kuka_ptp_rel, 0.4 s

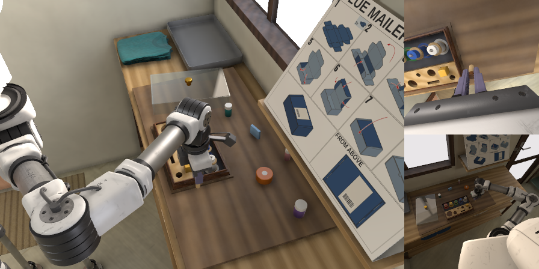R joints 57 102 -90 121 -80 84 45, 654 31 101, 0 0 -100, 32 -95 0, 12. Torso joints 603. Base. Camera 700 -580 877, -3 70 -71, 100 2 -3

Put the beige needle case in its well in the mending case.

PTP_REL {A1 -10.60, A2 2.35, A3 1.74, A4 2.19, A5 2.63, A6 -0.24, A7 12.86}
GRIP(9.5)
